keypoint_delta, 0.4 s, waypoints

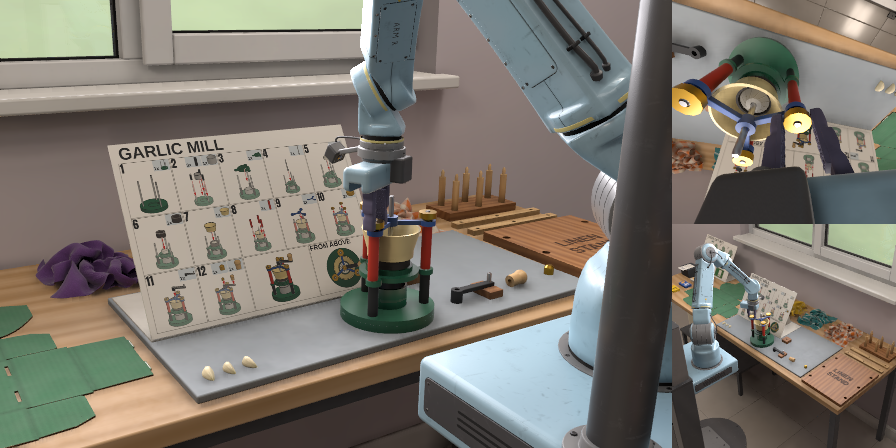R 69 307 1061, 0 100 0, -50 0 -86, 27. Base. Camera 1252, 0 29 96, 100 -1 0

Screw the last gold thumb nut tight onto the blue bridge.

R500500500508500513492500487 B500500500
